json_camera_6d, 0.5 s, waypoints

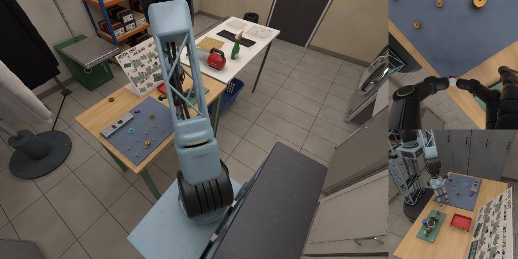R -100 -109 1081, 0 60 80, -22 -78 58, 13, tips 0 -20 158, 30 106 170, 0 16 160, -30 106 171. Base. Camera 863, 0 -59 -81
{"arm": {"position": [-0.100, -0.109, 1.081], "rotation": [-0.975, 0.177, -0.133, -0.221, -0.784, 0.580], "gripper": 0.013, "thumb": [0.000, -0.020, 0.158], "index": [0.030, 0.106, 0.170], "middle": [0.000, 0.016, 0.160], "ring": [-0.030, 0.106, 0.171]}, "base": [0.000, 0.000, 0.000]}

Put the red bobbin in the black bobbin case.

{"arm": {"position": [-0.059, -0.226, 1.089], "rotation": [-0.975, 0.177, -0.132, -0.221, -0.782, 0.583], "gripper": 0.000, "thumb": [0.000, -0.018, 0.157], "index": [0.030, 0.105, 0.171], "middle": [0.000, 0.012, 0.159], "ring": [-0.030, 0.106, 0.171]}, "base": [0.000, 0.000, 0.000]}
